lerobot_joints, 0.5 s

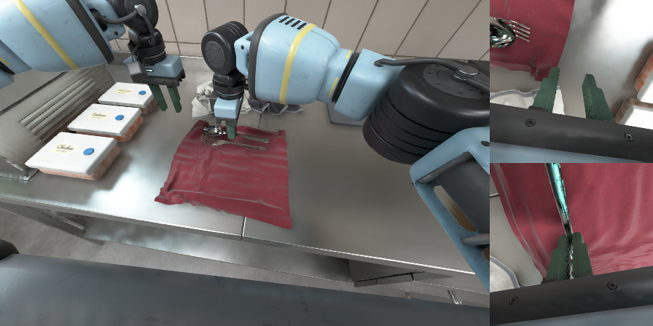R joints 124 -6 -92 58 96 -90 -23, 558 78 53, 0 1 -100, -100 5 0, 6. L joints 130 38 -93 80 -82 95 -142, 591 248 103, 0 -1 -100, 7 100 -1, 31. Torso joints 378. Base. Head 6 53. Camera 199 8 393, 60 6 -79, 10 -100 0
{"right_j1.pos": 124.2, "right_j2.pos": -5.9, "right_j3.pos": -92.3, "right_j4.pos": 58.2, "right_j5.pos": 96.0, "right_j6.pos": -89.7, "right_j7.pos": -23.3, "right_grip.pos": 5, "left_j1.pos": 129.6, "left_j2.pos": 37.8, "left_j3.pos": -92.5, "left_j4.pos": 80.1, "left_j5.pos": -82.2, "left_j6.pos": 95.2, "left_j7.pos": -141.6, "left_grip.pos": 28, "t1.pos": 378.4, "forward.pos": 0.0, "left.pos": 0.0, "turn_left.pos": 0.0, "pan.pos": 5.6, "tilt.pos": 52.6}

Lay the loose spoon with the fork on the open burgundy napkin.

{"right_j1.pos": 122.8, "right_j2.pos": -7.2, "right_j3.pos": -93.9, "right_j4.pos": 56.7, "right_j5.pos": 95.7, "right_j6.pos": -87.9, "right_j7.pos": -23.2, "right_grip.pos": 0, "left_j1.pos": 129.6, "left_j2.pos": 37.9, "left_j3.pos": -92.5, "left_j4.pos": 80.1, "left_j5.pos": -82.2, "left_j6.pos": 95.1, "left_j7.pos": -141.6, "left_grip.pos": 28, "t1.pos": 378.7, "forward.pos": 0.0, "left.pos": 0.0, "turn_left.pos": 0.0, "pan.pos": 5.5, "tilt.pos": 52.6}
